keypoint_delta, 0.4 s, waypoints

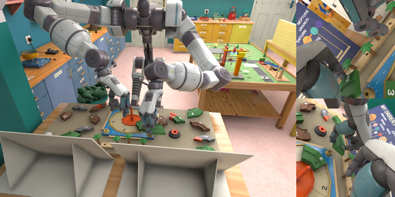R -138 509 729, -9 99 -13, 79 -1 -61, 35, tips 21 20 153, 21 96 155, 9 54 93. L 18 556 664, 22 97 -11, 38 2 92, 26, tips 22 -26 153, 22 -89 155, 9 -55 80. Base. Camera 648, 0 52 85, 100 0 0

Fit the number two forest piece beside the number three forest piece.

R403533486478492480462492476t500501500i500500500m500501500 L401492540494500496512501522t500487498i502513498m500501500 B500500500
